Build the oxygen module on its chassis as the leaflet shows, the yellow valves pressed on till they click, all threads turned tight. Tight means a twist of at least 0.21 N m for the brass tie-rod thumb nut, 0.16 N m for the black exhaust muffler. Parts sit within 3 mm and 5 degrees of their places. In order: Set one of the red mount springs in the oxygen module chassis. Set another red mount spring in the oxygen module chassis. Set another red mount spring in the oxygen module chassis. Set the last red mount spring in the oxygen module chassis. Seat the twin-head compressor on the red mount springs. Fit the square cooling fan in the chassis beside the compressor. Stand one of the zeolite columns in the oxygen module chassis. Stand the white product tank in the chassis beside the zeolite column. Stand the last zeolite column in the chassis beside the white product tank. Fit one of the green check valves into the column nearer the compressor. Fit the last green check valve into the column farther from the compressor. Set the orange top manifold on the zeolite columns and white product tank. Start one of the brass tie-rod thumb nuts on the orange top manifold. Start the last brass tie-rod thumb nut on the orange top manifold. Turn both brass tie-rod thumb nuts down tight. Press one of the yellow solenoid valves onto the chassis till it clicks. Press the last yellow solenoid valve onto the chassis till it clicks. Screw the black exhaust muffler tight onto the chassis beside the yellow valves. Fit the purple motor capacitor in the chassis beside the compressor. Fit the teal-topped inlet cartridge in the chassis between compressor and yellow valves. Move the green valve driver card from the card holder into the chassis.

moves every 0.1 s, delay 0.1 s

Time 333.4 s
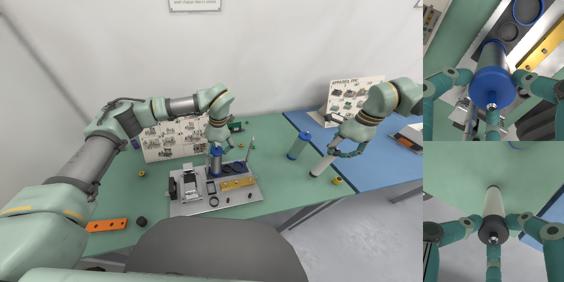C546 R619603344500600500596500526029t500478646i520511646m481511646e634534275 L505612351500600501598501481052t500534646i531482646m472483646e437559333

R447474487500486500500e493483505 L498473498t500504500i503499500m495498500e504486501
R440485485500486500500e491487511 L495457499i503499500e501473501
R439492484500486500500e490490514 L489448499i501499500e496465500
R438496485500486500500e487492519 L473452500e481467498
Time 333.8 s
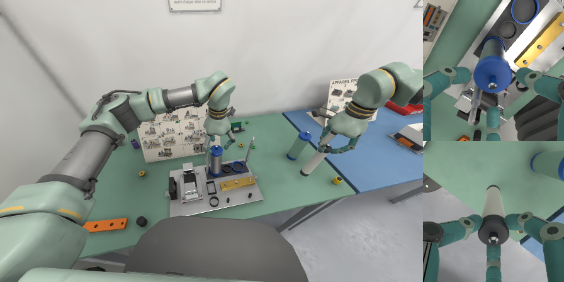C546 R599596340501600500590499543029t500478646i520511646m481511646e631529277 L503599351500600501598500481060t500538646i534481646m467481646e436551333

R437498488500486500500 L456464501t500501500e466476494
R436498492500486501500 L442480502e452487490
R435498496500486501500 L435492502e446496486
R436497501500486501500 L434501502499500500500e446501483
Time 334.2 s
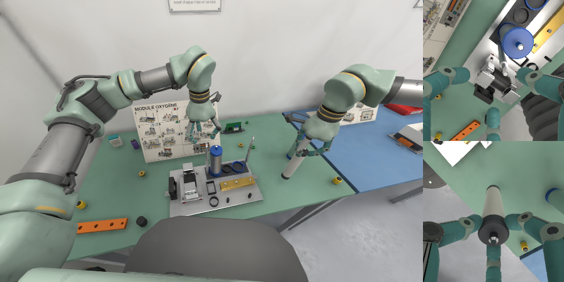C546 R575596337500600501581499559029t500478646i520511646m481511646e624526287 L485590352500600501598500481061t500539646i533480646m467481646e419545329

R438498506500487500500 L436508501e449505481
R439498511500487500500 L446516501e457512482
R440498515500486501500 L457523500
R441499519500486501500 L475519500
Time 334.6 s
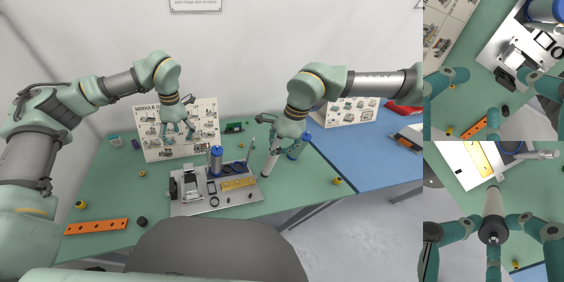C546 R553596341500600500569499572029t500478646i520511646m481511646e610523302 L464595353500600500598500481061t500539646i533480646m467481646e402548322

R442498522500486501500 L489509499
R443499523501486500500
R445500523501486501500
R451505520501488501500
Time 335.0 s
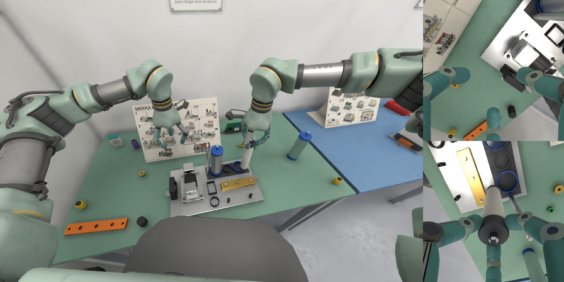C546 R531596349500600500555500584029t500478646i520511646m481511646e591523314 L461598353500600500598500481061t500539646i533480646m467481646e400550321

R460510516501490501500
R474515509501492500500
R487517504500495500500
R496512501500497500500
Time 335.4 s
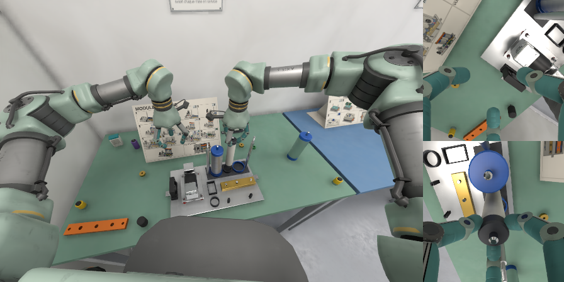C546 R520601354500600500545500589029t500478646i520511646m481511646e580527319 L462598353500600500598500481061t500539646i533480646m467481646e400550321

hold
R501500499
hold
hold
hold
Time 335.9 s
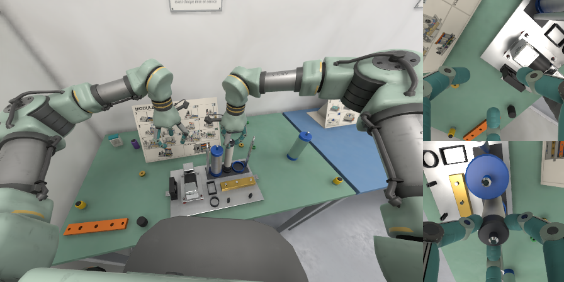C546 R519603355500600500544500590029t500478646i520511646m481511646e579528320 L461598353500600500598500481061t500539646i533480646m467481646e400550321

hold
R503499498 L503499498
R504499498
hold
hold
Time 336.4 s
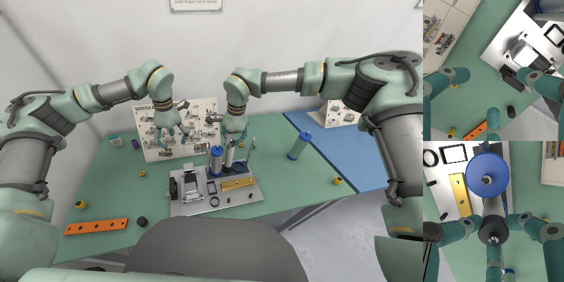C546 R520603354500600500544500590029t500478646i520511646m481511646e580528320 L462598353500600500598500481061t500539646i533480646m467481646e400550321

L501498499
R500498499
hold
R500500499
R500503498
R500504498
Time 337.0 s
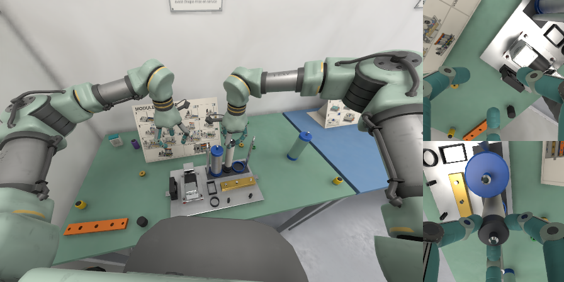C546 R520604355500600500544500590029t500478646i520511646m481511646e580528320 L462598353500600500598500481061t500539646i533480646m467481646e401550321

R500503498
R500503498
R500505498
R500508498500500501500
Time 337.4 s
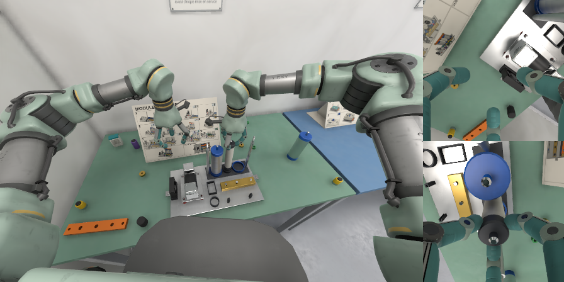C546 R519605354500600500544500590029t500478646i520511646m481511646e580529320 L462598353500600500598500481061t500539646i533480646m467481646e401550321

R501512499
R501510499
R501505499
hold
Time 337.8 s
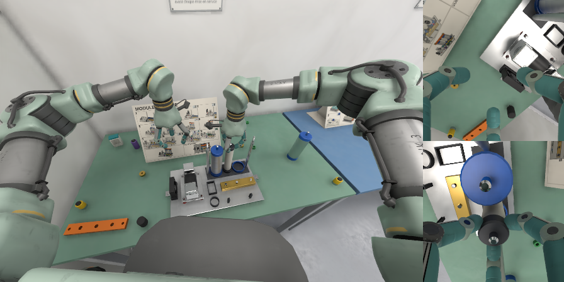C546 R519609354499600500544500590029t500478646i520511646m481511646e580532321 L462598353500600500598500481061t500539646i533480646m467481646e401550321

hold
Rt500523488i471482480m528484482
Rt500511496i486491494m513492494
Rt500499500i500500501m500500501
Rt500498500i501501500m499501500
Rt500498499i502501499m498501499
Rt500497499i503502499m497502499
